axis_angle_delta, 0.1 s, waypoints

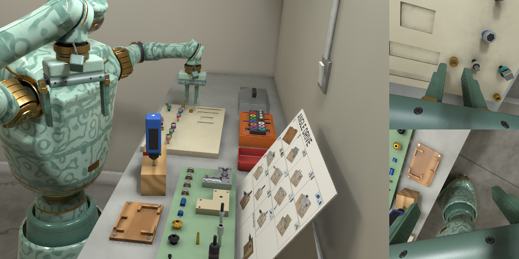R 378 -316 312, 1 0 -100, -53 -84 0, 110. L 290 499 76, 0 0 -100, -96 -29 0, 24. Base. Camera 904 -939 631, -35 85 -40, 92 40 4

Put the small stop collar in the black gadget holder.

right position: 0.1 0.0 -0.1; rotation: -0.17 0.21 0.96 0.6
left position: 0.0 0.1 -2.9; rotation: -0.03 -0.77 0.64 0.9
base: 0.0 0.0 0.0
